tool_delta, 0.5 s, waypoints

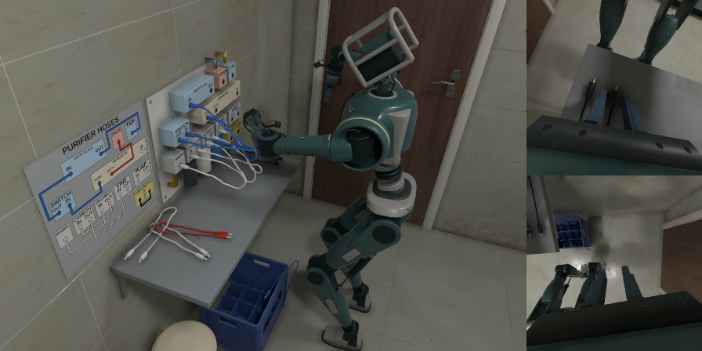R 301 710 1714, -16 99 4, 24 0 97, 28. L 59 892 1468, 48 87 -14, -29 0 -96, 28. Base. Camera 1763, 1 56 83, 100 -1 0

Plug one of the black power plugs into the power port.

R500500500 L496501516499504504500 B500500500
